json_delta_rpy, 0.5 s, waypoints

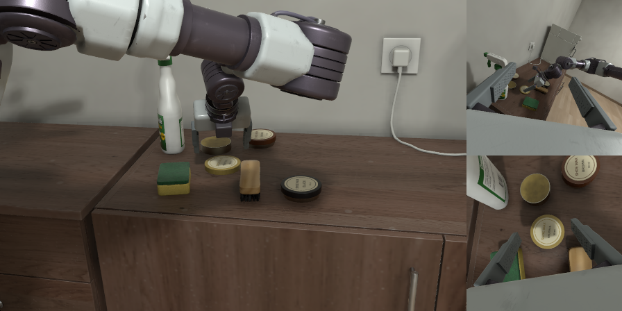R 602 -261 59, 54 18 -82, 32 -95 0, 97. L 466 16 381, 37 -92 -11, -92 -38 10, 104. Camera -465 -540 514, 89 21 -40, 21 -98 -4

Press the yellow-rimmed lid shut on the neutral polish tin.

{"right": {"position": {"x": 4.9, "y": 1.0, "z": -20.0}, "rotation": {"roll": 0.1, "pitch": 0.2, "yaw": 0.0}}, "left": {"position": {"x": -0.3, "y": -0.1, "z": -0.2}}}
